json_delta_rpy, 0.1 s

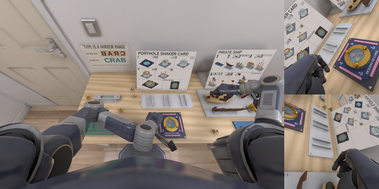R 415 -498 111, 0 0 -100, 49 87 0, 16, tips 17 25 107, 17 69 108, 7 44 74, -10 40 66, -22 39 59. L 240 -77 113, 0 0 -100, -87 50 0, 36, tips 15 -12 112, 15 -82 113, 6 -43 74, -10 -40 66, -22 -40 59. Base. Head 0 58. Camera 101 -2 667, 53 0 -85, 0 -100 0

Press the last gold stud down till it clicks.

{"done": true}
